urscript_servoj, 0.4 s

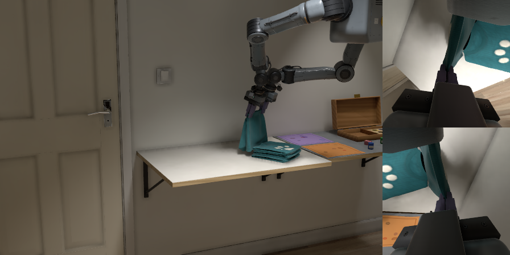R joints 15 6 -32 82 -11 -75 -47, 526 -76 226, 32 0 -95, 95 0 32, 5. L joints 75 11 -120 76 -47 -25 65, 526 63 225, 33 0 -94, -94 -1 -33, 7. Torso joints 786. Base. Camera -781 2321 726, 58 -78 -21, -80 -60 -1
servoj([0.2549, 0.1038, -0.5545, 1.4310, -0.1894, -1.3061, -0.8258]) # right
rq_move(240) # right
servoj([1.3085, 0.1908, -2.0983, 1.3310, -0.8158, -0.4289, 1.1393]) # left
rq_move(236) # left
set_torso([0.786])
set_base([0.000, 0.000, 0.0000])

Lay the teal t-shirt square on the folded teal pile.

servoj([0.1850, 0.2073, -0.6841, 1.5422, -0.0997, -1.2551, -0.7681]) # right
rq_move(247) # right
servoj([1.2847, 0.2117, -2.1449, 1.4555, -0.7705, -0.5786, 1.1996]) # left
rq_move(243) # left
set_torso([0.787])
set_base([0.000, 0.000, 0.0001])
